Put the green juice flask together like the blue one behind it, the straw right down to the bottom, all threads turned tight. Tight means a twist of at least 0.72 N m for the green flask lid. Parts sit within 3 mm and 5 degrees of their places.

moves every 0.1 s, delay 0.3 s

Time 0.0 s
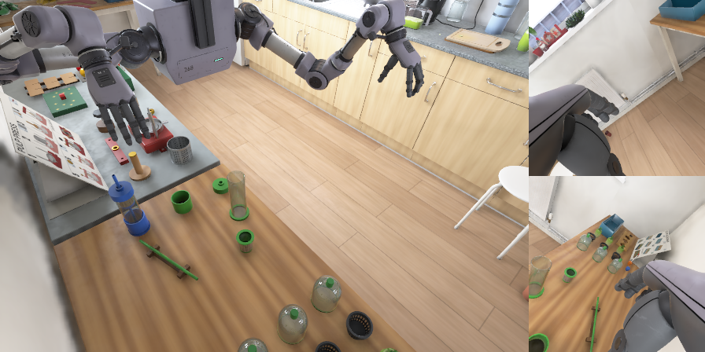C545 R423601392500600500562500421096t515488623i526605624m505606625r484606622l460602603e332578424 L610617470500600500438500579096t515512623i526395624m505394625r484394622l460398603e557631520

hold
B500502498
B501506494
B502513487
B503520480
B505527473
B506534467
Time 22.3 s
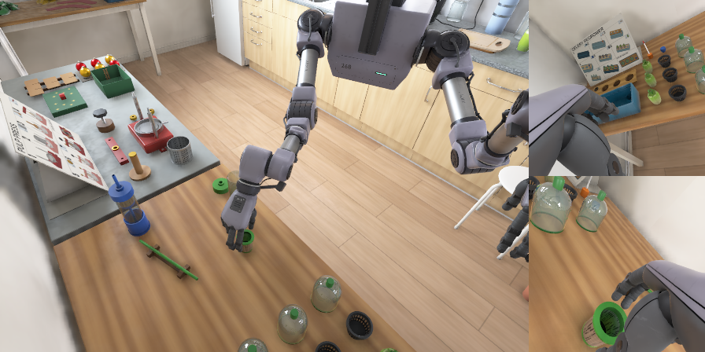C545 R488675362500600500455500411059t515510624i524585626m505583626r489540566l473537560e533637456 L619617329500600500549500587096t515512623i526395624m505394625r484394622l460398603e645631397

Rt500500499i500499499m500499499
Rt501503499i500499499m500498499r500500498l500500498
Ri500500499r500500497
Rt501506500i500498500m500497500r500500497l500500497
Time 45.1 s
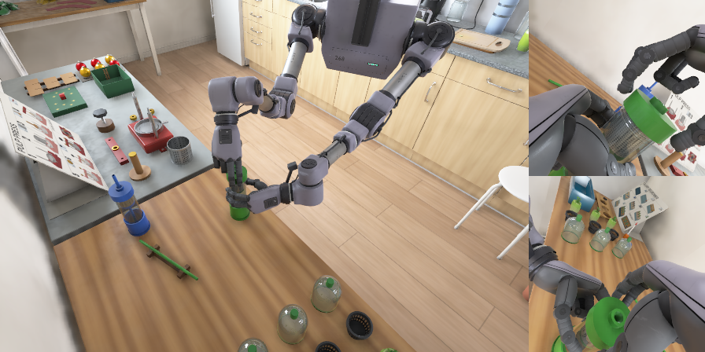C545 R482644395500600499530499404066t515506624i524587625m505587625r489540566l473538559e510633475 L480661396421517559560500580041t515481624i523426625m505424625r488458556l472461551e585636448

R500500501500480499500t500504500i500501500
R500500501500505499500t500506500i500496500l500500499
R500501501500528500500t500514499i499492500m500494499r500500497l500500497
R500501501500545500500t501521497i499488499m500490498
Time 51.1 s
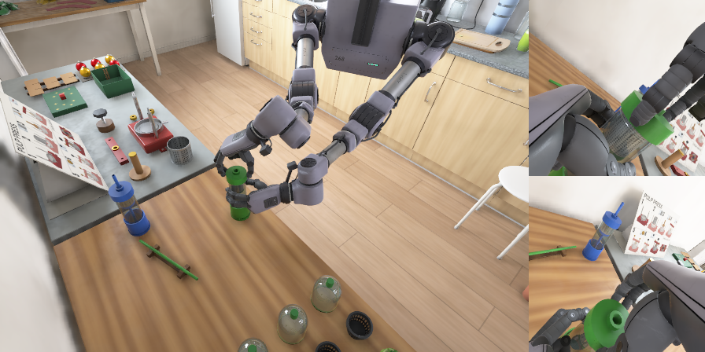C545 R482644395499600499400499505058t516509624i524582625m505581625r488541557l472540552e535628466 L480661396421518559560500580040t515481624i523426625m505425625r488458556l472461551e585637448

R499499500500442500500r500499506l500499504
R500499499500441500500t499500500r500500505l500499504 Lt501486497i500506499m500506499r500499500l500499500
R500499499499443499500t500501500r500500504l500499503
R500500500500441499500l500499503
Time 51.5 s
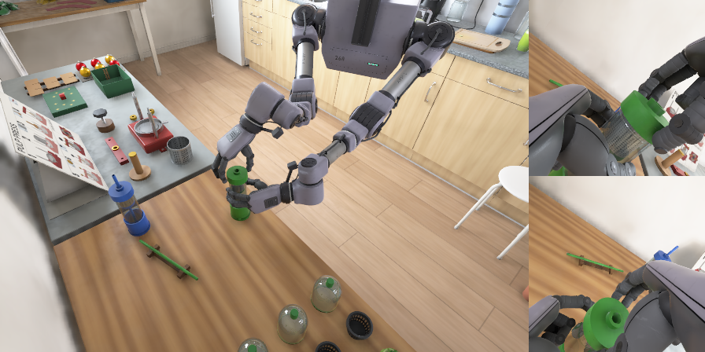C545 R481645395500600499426499433067t515506624i524587625m505587625r489540561l473539555e532639473 L480661396421518559560500580040t515481624i523427625m505425625r488458556l472461551e585637448

R500499500500442499500
R500499499500442499500t500502500i500498500m500499500
R500499500500443498500t500505500i500495500m500495500
R500499500500443498500t500505500
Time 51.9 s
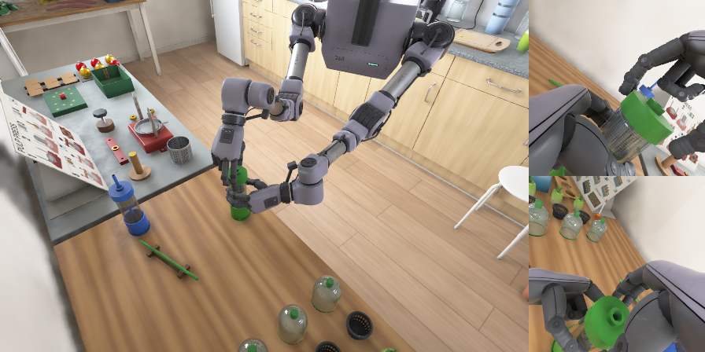C545 R481645395500600500497500400067t515506624i524587625m505587625r489540566l473538559e516638475 L480661396421518559560500580040t515480624i523426625m505425625r488457556l472460551e585637448

R500498500500452498500t500505500i500499500m500495500
R500498500500464499500t500501500m500499500
R501499501500480499500t500507500i500496500m500497499r500500499l500500499
Rt501514499i499492500m500493499r500500497l500500497
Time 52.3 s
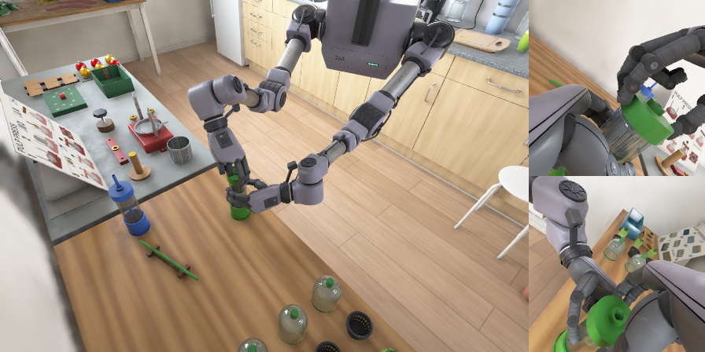C545 R482645395501600500570500428059t515510624i524584625m505583625r489540566l473537560e504620471 L480661397421518559560500580040t515480624i523427625m505425625r488457556l472460551e585637448

Rt501520497i499489499m500490498
R500500501r500500497l500500497
Rt502521497i499487499m500487498r500500497l500500498
Rt502520497l500500498
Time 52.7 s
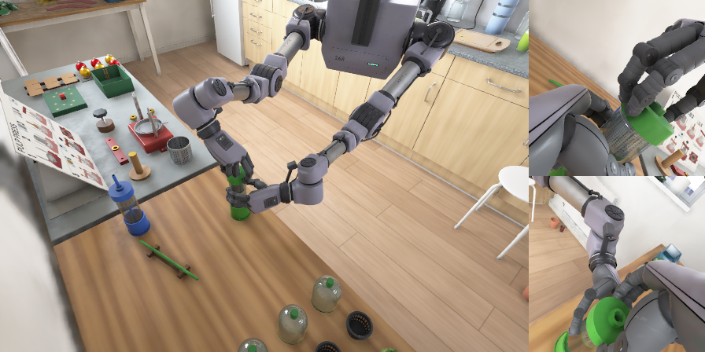C545 R482645395501600500585499448054t515514624i524584625m505582625r489540564l473537558e503612469 L480661397421518559560500580039t515480624i523427625m505425625r488457556l472460551e585637449

R500500500500501500500t502518497i499488499m500488498r500500497l500500498
R500500500500510500500t502517497i499490499m500490498l500501498
R500501500500522500500t502515498i499491499m500491498r500501497l500501498
R500501501500537500500t502514498m500492498l500501498
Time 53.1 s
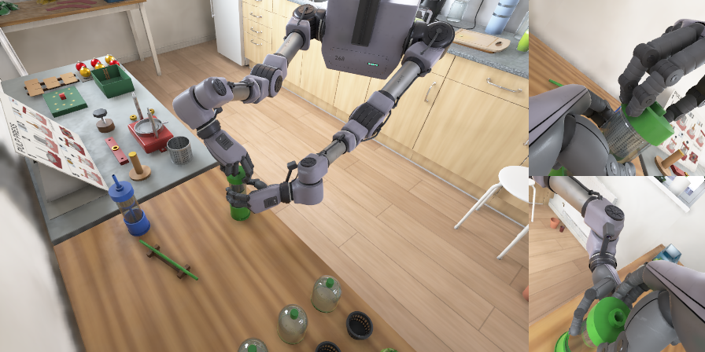C545 R482645395501600500585499447053t514515624i524583625m505581625r489540560l473537555e503612469 L480661397421518559560500580039t515480624i523427625m505425625r488457556l472460551e585637449

R500501501500550500500t502513499i499492500m500492499
R500501501500557500500t502512499r500501499l500501499
R500501501500557500500m500493499l500501499
R499501501500557500500t502514498m500492498r500501499l500501499
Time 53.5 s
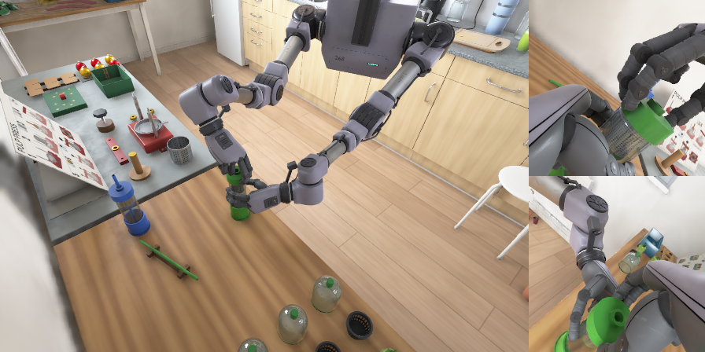C545 R482645395501600499559499420053t514514624i524583625m505581625r488541557l473539552e508630474 L480661396421518559560500580039t515480624i523427625m505425626r488457556l472460551e585636448

R499501501501557500500t502515498i499491499r500501499l500501499
R500501500501558501500t501516498m500491498
R500501500501558501500
R501501500501558501500m500492499
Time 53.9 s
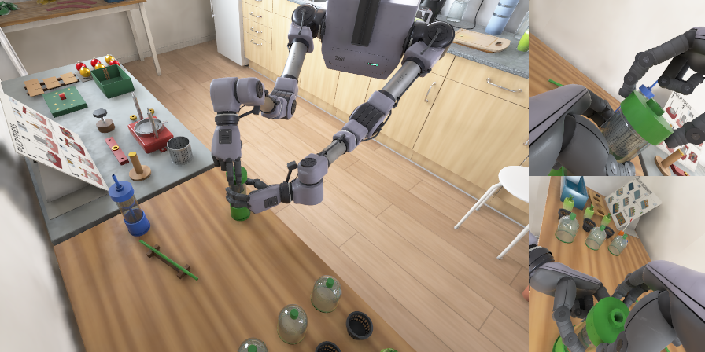C545 R481645395501600498483498402053t515514624i524583626m505581625r488542556l472540551e523640475 L480661397421518559560500580039t515480624i523426625m505425626r488457556l472460551e585636448

R500501501501558501500
R500501500501558502500
R499501500501556502500t501512499i500494500m500494499
R499500501500547501500t500505500i500498500m500498500
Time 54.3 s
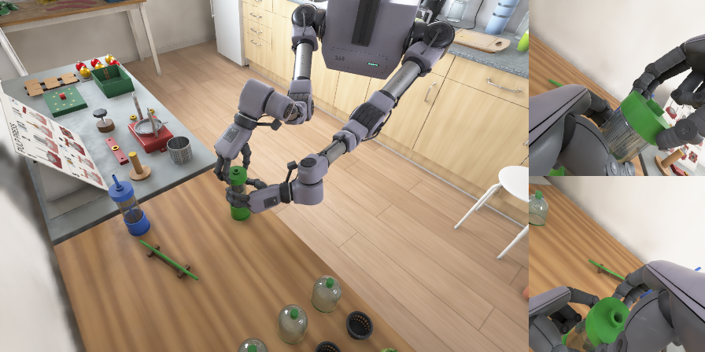C545 R482645396501600499417500445053t515514624i524582625m505581625r488543556l472540551e536636470 L480660397421518559560500580039t515480624i523426625m505425626r488457556l472460551e585636448

R499500501500535501500t500501500i500501500m500501500
R498500501501511501500t500501500
R498501500501486500500t501501500i500502500m500502500 Lm499507498
R499502501500464499500t501501500i500502500m500502500
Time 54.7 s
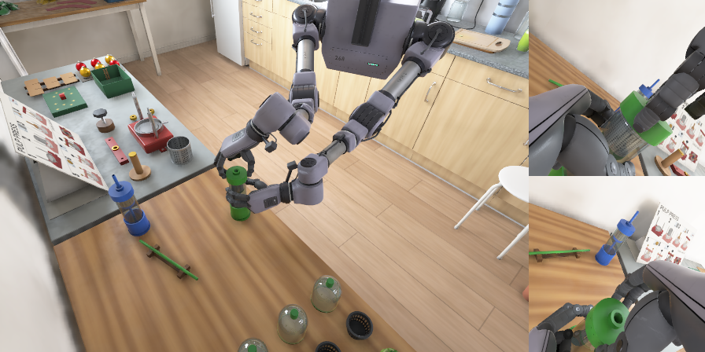C545 R482645395499600499401499513055t515512625i524582625m505580626r488543556l472540551e534623464 L480661397421518559560500580039t515480624i523426625m505425626r488457556l472460551e585636448

R500501501500450499500t501500500i500503500m500504500
R499501501500444500500t499496500i500505500m500506500r500499502l500499502
R498500500500442501500i500503500r500499505l500499504
R499500500500443501500r500499505l500499505
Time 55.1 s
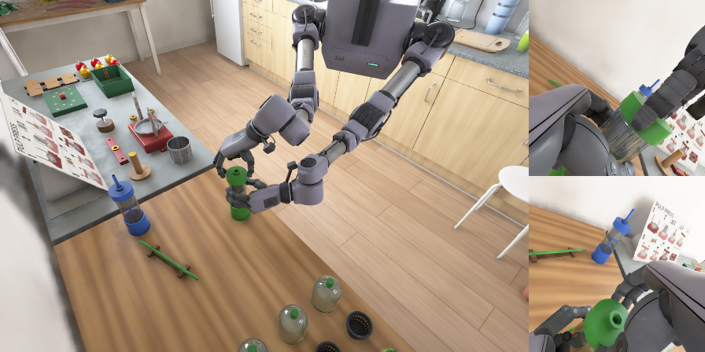C545 R482645395500600499401499488059t516509625i524584625m505582625r488543556l472540551e536632468 L480661396421518559560500580039t515480624i523426625m505425626r488457556l472460551e585637448

R500499499500442500500t500499500r500499506l500499505
R500499499500441499500r500499505l500499504
R499499499500441499500r500499504l500499503
R499499499499441499500t500501500l500499502
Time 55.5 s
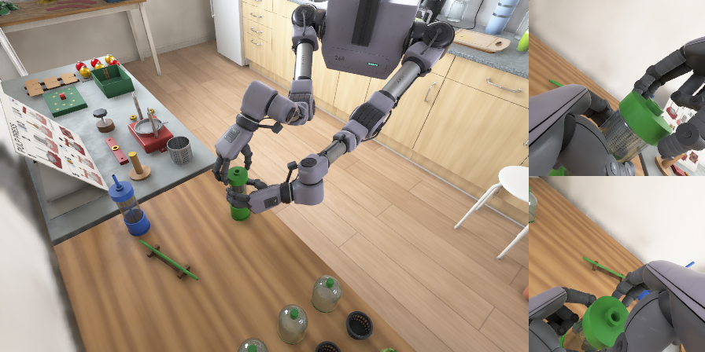C545 R482645396499600499440499420067t515506625i524587625m505588625r488541561l473539555e530640474 L480661396421518559560500580039t515480624i523426625m505425626r488457556l472460551e585637448

R500499499499441499500i500499500m500499500r500500501
R500499500500441499500t500504500i500495500m500495500
R500498500500443498500
R500498500500452498500t500504500i500501500m500495500
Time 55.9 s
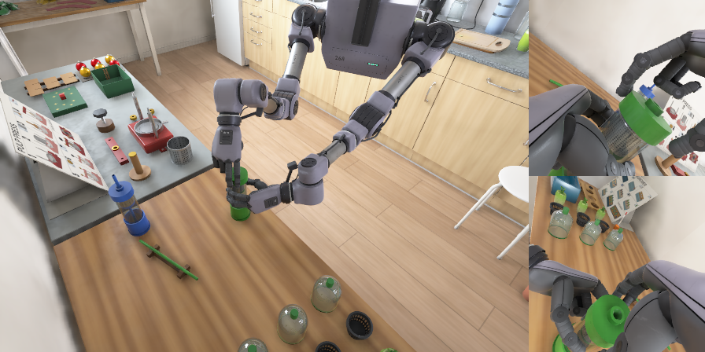C545 R481645395500600499517499401067t515506625i524587625m505588625r489540565l473538559e512635476 L480661396421518559560500580039t515480624i523426625m505425626r488457556l472460551e585637448

R500499501500466499500t500504500i500501500m500495500
R501499501500489499500t500504500m500500499
R500499501500514499500t500504500m500500499
R500501501500536500500i500497500m500497499
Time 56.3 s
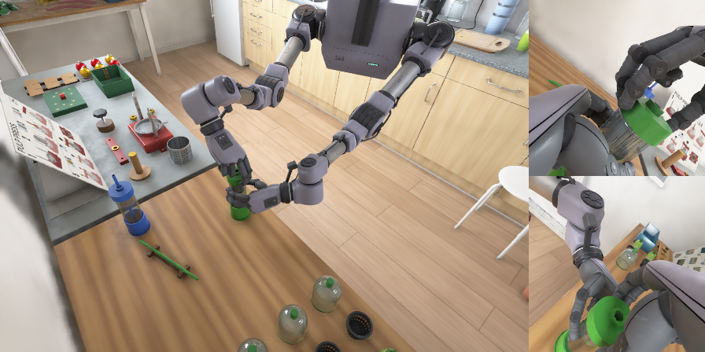C545 R481645395501600500578499437060t515510625i524586625m505583626r489540566l473537559e503616470 L480661396421518559560500580039t515480624i523427625m505425625r488457556l472460551e585637448

R500501501500550500500t501510499i500493500m500492499r500500498l500500498
R501501501500555500500t501518497i499489499m500488498r500500497
R500500501500558500500t502519496m500489498r500500497l500500497
R500500500500558500500t502521496i499488499m500487498r500500497
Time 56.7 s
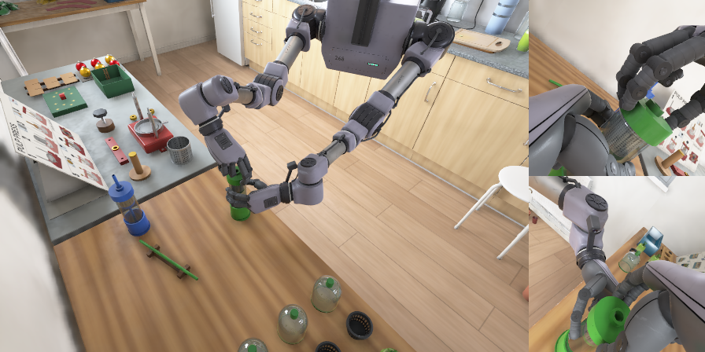C545 R481645395501600500559499420056t515514625i524585625m505583625r489540566l473537559e507630474 L480661397421518559560500580039t515480624i523427625m505425625r488457556l472460551e585637448

R500500500500557501500t502520496r500500497l500500498
R500500500500557501500t501518497i499489499m500488498r500500497l500500498
R500500500500557501500t501516498i499491500m500490499r500501497l500500498
R500500500501557501500t501515498i500493500m500492499r500501497l500501498
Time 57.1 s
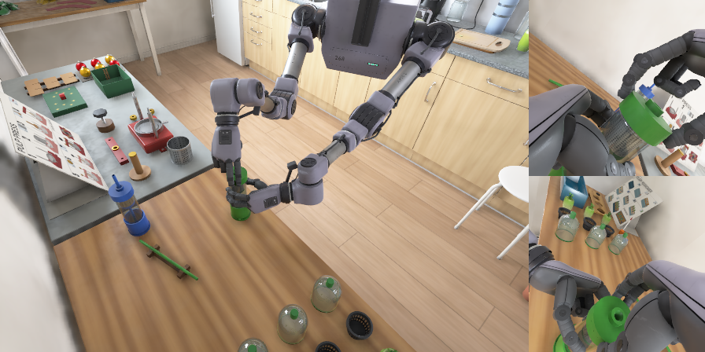C545 R482645395501600499482499402052t515515624i524583625m505581625r489540562l473537556e524640475 L480661397421518559560500580039t515480624i523427625m505425625r488457556l472460551e585636448

R500500500501557501500t501513499i500494500m500493499l500501498
R500500500500558501500t501512499i500495500m500494499r500501498l500501498
R499500500500557501500t501510499i500496500m500495499
R498500501500548502500t501504500i500499500m500498500r500500501l500500501
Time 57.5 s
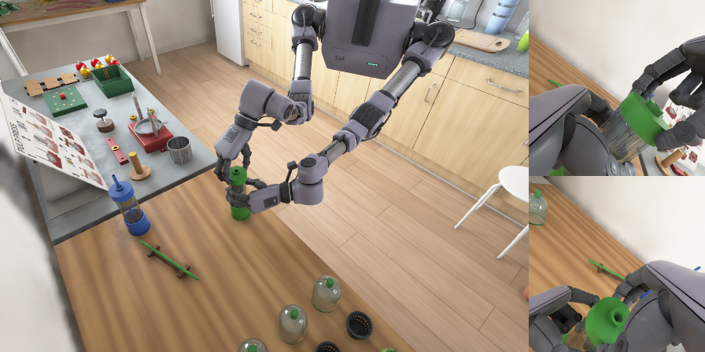C545 R482645396501600499417500444053t515514624i524582626m505580626r488541558l473538553e536636470 L480660397421518559560500580039t515480624i523427625m505425625r488457556l472460551e585636448

R498500501500537501500t500501500i500501500m500501500
R499500501500520500500t500501500
R499500500500508500500t501501500i500502500m500502500
Rt502501500i500502500m500502500
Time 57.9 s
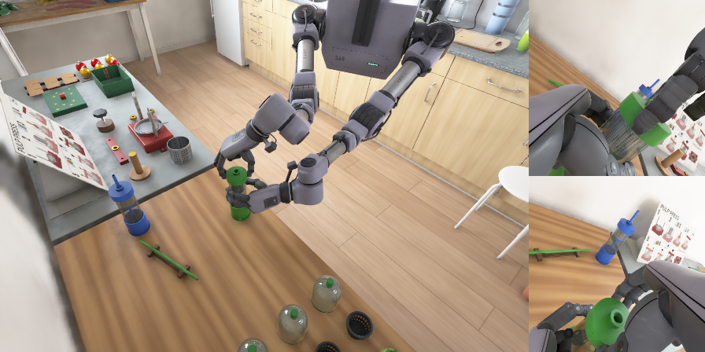C545 R482645396498600499401499514055t514511624i524582626m505580626r488542557l473539553e534623464 L480661396421518559560500580039t515480624i523426625m505425625r488457556l472460551e585636448

Rt502500500i500504500m500503500
Rt503496500i501506500m500506500r500499502l500499502
R499501500500495499500i500504500r500499505l500499504 Lt501489498i500506499m499507498
R499501500500485500500t503497500i500501500r500499506l500499504 Lt501490499i500505499m499506498
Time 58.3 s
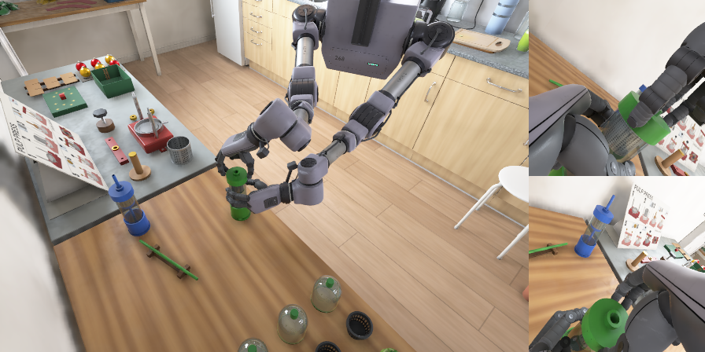C545 R482645396498600499403498526059t513509624i524584626m505582626r488542558l473539553e534621463 L480661396421518559560500580039t515479624i523426625m505425625r488457556l472460551e585636448

R500501500500472500500i500499500r500499505l500500503 Lt501491499i500505499m499506498
R500501500500458500500t500501500l500500502 Li501504500m499505499
R499500500500447499500t499501500r500500502 Li501504500m499505499
R499500501500442500500l500500501 Li501504500m499505499
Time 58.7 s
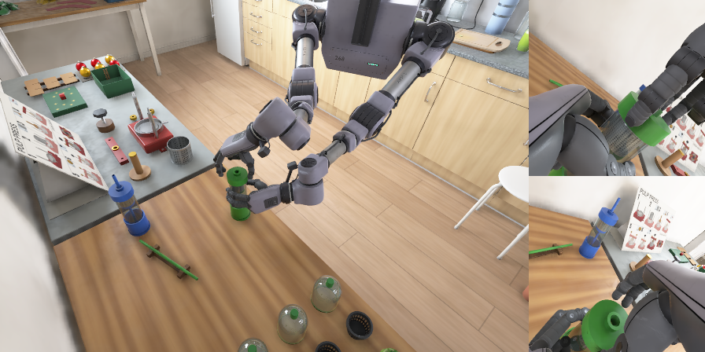C545 R481645396498600499401498513068t516505624i524588626m505587626r489540563l473537557e535627465 L480661396421518559560500580039t515480624i523427625m505425625r488457556l472460551e585637448

R499499500500442500500t499501500 Li501504499m499505499
R499500499500443500500 Lt501492499i501503499m499504499
R498499499500443500500 Li501503499m499504499
R499500500500443500500 Lt501491499i501504500m499505499
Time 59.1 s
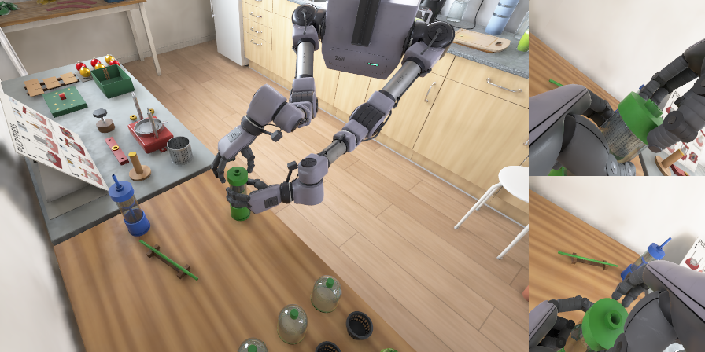C545 R481645396500600499418499442067t515506624i524588626m505587626r489540566l473537559e534639472 L480661396421518559560500580040t515480624i523426626m505425625r488457556l472460551e585637448

R500500499500443499500 Lt501489498i501505499m499506498
R500500499500443499500 Li500505499m499506498
R500499499500443499500t500504500i500498500m500497500 Li501504499m499505498
R500499500500443499500t500506500i500496500m500495500 L500500500t501489498i501504499
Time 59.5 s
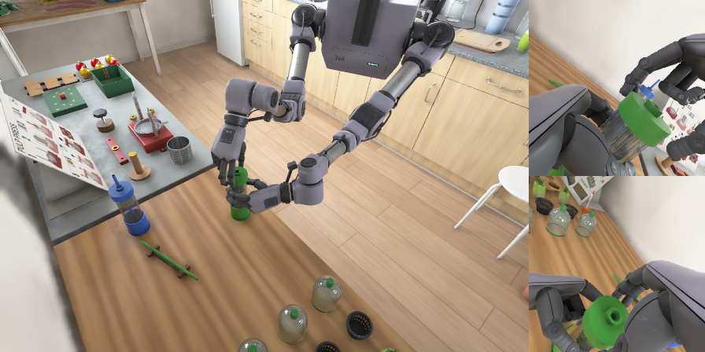C545 R481646395500600499486499401067t515506624i524588626m505587626r489540566l473537559e519639476 L480661396421518559560500580040t515480624i523426625m505425625r488457556l472460551e585637448

R499499500500447499500m500495500 Lt501488498i500505500m499506499
R499499500501456499500t500505500i500501500m500495500 Lt501486497i500506499m499507498
R500500501501475499500t500507500i500497500m500496499 Li500506499m499507498
R501500501501500499500t501522497i499488499m500490497r500500497l500500498 Lt501487498i501505499m499506499
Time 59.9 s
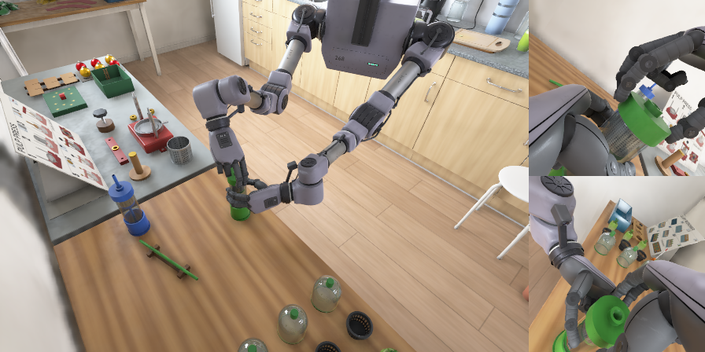C545 R481645395500600499561499421060t515510624i524586626m505584626r489540566l473537559e505624473 L480661396421518559560500580039t515480624i523427625m505425625r488457556l472460551e585637448

R500501502501524499500t503536491i498480498m500482495 Lt501487498i501504499m499505499
R500501502501543500500t504536490i498480498m500482495r500500497l500500497
R500501502500553500500t505534490i498479497m500481495r500500497 Lt501488498i501504500m499505499
R501501501500557500500t504527493i499483498m500484496l500500498 Li501504500m499505499
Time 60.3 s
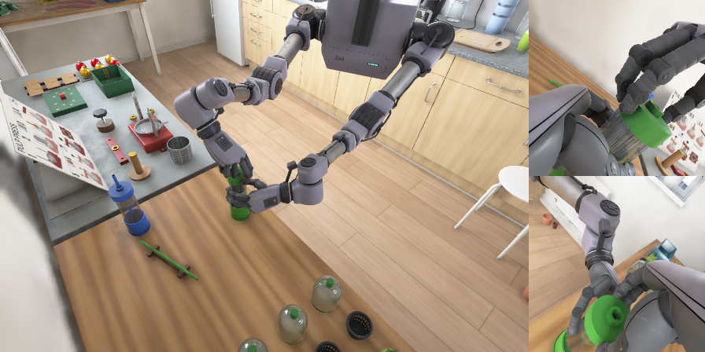C545 R481645395501600500578499437052t514516624i524585625m505581625r489540564l473538558e504620472 L480661397421518559560500580039t515481624i523428625m505426625r488457556l472460551e585637448

R501501501500559500500t504520496i499486499m500488498r500500497l500500498 Li501504500m499506499
R501500501500559500500t503514498i499490500m500491499r500501497l500500498 Lt501489498i501504499
R500500501500557501500t503510499i499493500m500494499l500501498 Lt501490498i501504499m499505498
R500501500500558501500t502507500i499494500m500495500r500501497l500501498 Lt501491499i501504500m499505499
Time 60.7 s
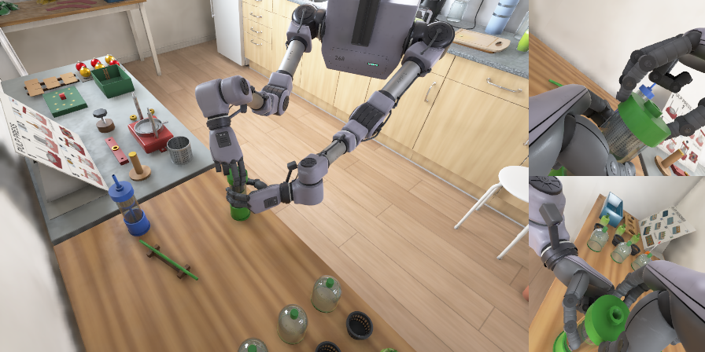C545 R481645395501600499515499401051t514516624i524584625m505581625r489540561l473538555e516638476 L480661396421518559560500580039t515480624i523427625m505425625r488457556l472460551e585636448

R500501500500557501500t501506500i500496500m500497500r500501498 Li501504500m499505499
R501501500501557501500t501509499i500496499r500501499l500501499 Lt501490498i501505499m499506498
R501501500501558501500t501515498i500495499m500496499l500501499 Lt501491499i501505499m499506499
R501501499501558501500t502517498i500495500m500496499 Lt501492499i501504499m499505499
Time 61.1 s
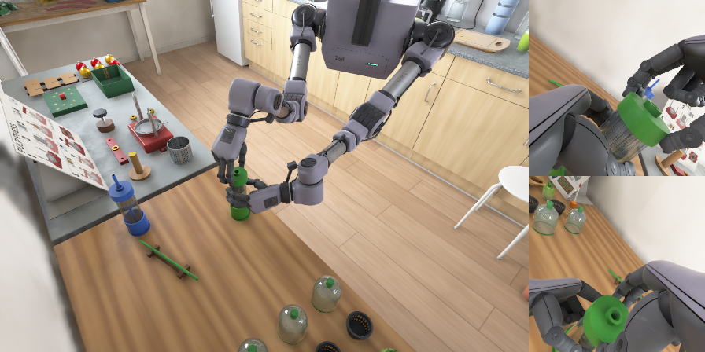C545 R481646396501600498438499421053t515513625i524583626m505579625r488541557l473538553e532640473 L480661396421518559560500580040t515480624i523426626m505425625r488457556l472460551e585636448

R500500499501553502500t502510499i500497500m500498499 Li501505499m499506498
R500500500501543502500t501501500i500499500m500500501 Li501506499m499506498
R499500500501525501500t501499500i500501500m500501500l500499501 Lt500493499i501506499m499507498
R499500500501501500500m500501500 Lt500492498i501507499m499507498
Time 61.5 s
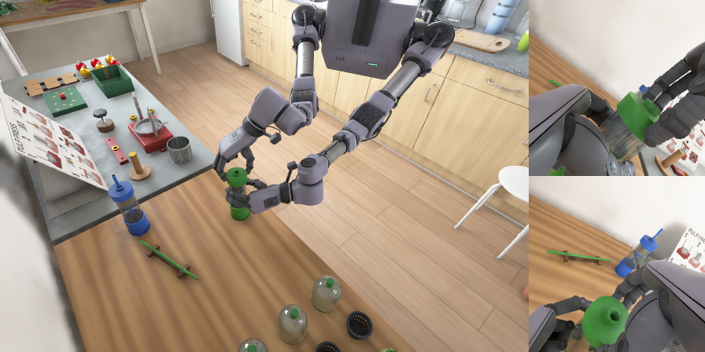C545 R482646396500600498400500490052t513513624i524582625m505578625r488542557l472539552e536629466 L480661396421518559560500580039t516479624i523425625m505424626r488457556l472460551e585636448

R499501500501477500500t502500500i500502500m500502500 Lt500491498i501507499m499507498
R500502500501458500500i500502500m500502500 Li501507499m499507498
R500501499501447500500t501498500i500505500m500505500 Lt500488498i501506499m499507498
R499499499500443500500t501496500m500507500r500499504l500500503 Li501505499m499507498
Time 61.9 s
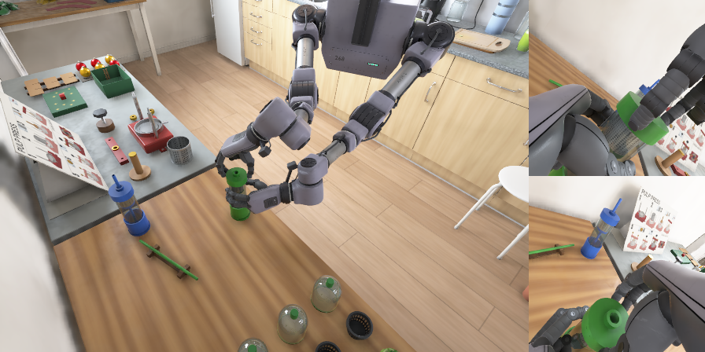C545 R482645395499600499401499513057t513510624i524583625m505579625r488542557l473538552e535627465 L480661396421518559560500580039t516479624i523426625m505424625r488457556l472460551e585636448

R499499499499442500500r500498506l500499505 Li501505499m499507498
R500499500499443500500t501498500i500501500r500498506l500499505 Li501505499m499506498
R500499500500443500500i500499500r500499505
R500499500500442500500t500501500l500500502
